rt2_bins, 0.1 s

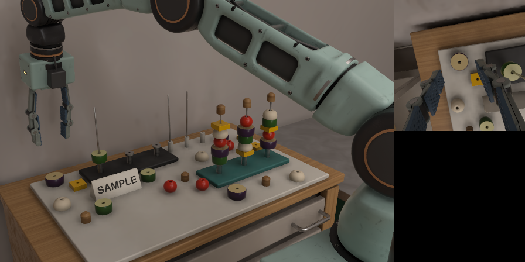R 707 261 145, 16 3 -99, 16 -99 0, 55. Base. Camera -242 476 517, 78 -50 -37, -54 -84 0

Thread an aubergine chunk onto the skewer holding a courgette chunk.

0 128 128 113 128 128 128 154 128 128 128
